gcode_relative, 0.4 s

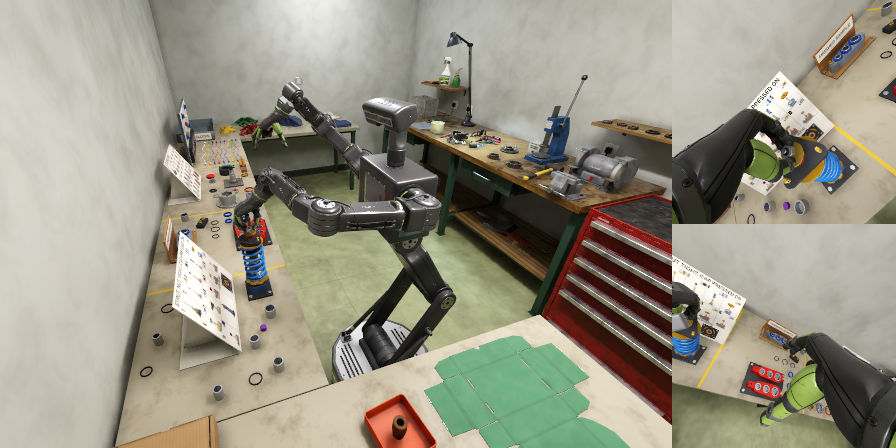R 400 -360 524, 0 0 -100, 98 -20 0, 96, tips 15 -13 123, 24 106 124, 6 106 125, -10 41 66, -22 39 60. L 549 -123 302, 0 1 -100, -97 26 0, 15, tips 15 -31 124, 24 -60 125, 6 -62 125, -10 -43 56, -22 -42 51. Base. Camera 607 951 929, -30 -80 -51, -94 35 0

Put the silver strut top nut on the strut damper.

T2 G91 G1 X0.0 Y0.0 Z0.0 A0.0 B0.0 C0.0 S39.3
T2 M100 (thumb) -0.1 19.0 1.1
T2 M100 (index) 1.0 -19.6 1.2
T2 M100 (middle) 0.0 -17.9 1.2
T2 M100 (ring) 0.5 0.5 3.9
T2 M100 (little) -0.4 2.0 4.1
